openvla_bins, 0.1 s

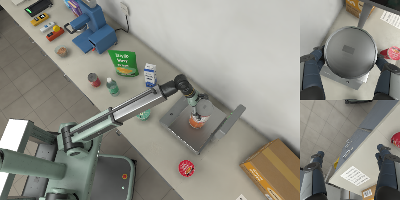R 169 608 985, 5 42 90, 10 -90 42, 126, tips 0 -75 146, 12 74 147, -12 74 147. L 290 48 1088, 57 54 62, -40 84 -37, 103, tips 0 61 146, 12 -58 147, -12 -59 147. Camera 1338, -6 -42 -90

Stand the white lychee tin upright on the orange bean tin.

128 128 128 128 128 128 255 128 128 128 128 128 128 128 128 128 120 120 119 128 128 128 255 128 126 130 128 126 128 128 127 128
